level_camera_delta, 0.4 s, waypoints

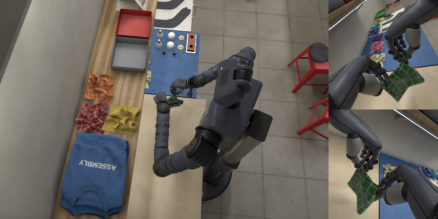R 92 1552 776, -16 98 -12, -90 -10 42, 0, tips 17 45 122, 21 58 125, 5 55 124, -12 53 121, -28 55 109. L 27 1553 719, 14 98 14, 29 9 -95, 0, tips 16 -43 122, 22 -58 125, 4 -59 125, -13 -54 122, -28 -55 109. Base. Camera 1784, 1 92 39, 100 -1 0

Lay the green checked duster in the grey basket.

R467390596498449496500t500512495i499488496m500498499r500501500l500500500 L497389573497450498499t501488495i499511496m500504498r500500500 B500500500
